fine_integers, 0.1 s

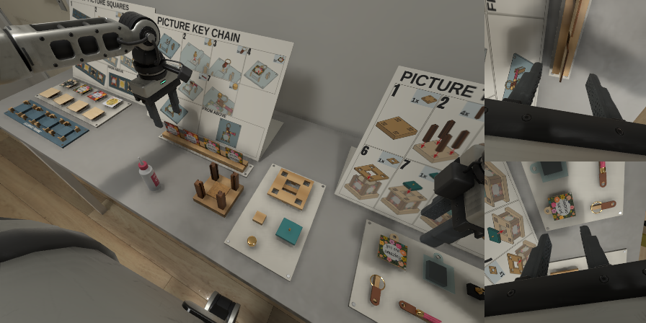R 360 -175 142, 0 1 -100, -100 8 0, 40. L 456 421 87, 0 0 -100, -100 8 0, 60. Base. Head 25 50. Camera 110 32 461, 58 27 -77, 42 -91 0
36025,-17517,14152,-21296,23036,63,4014,45617,42062,8661,21301,-23060,21,6009,0,0,0,4359,8738

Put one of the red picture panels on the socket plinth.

36018,-17535,14084,-21301,23039,69,4014,45616,42037,8470,21339,-23083,72,6009,3,-3,4,4348,8737
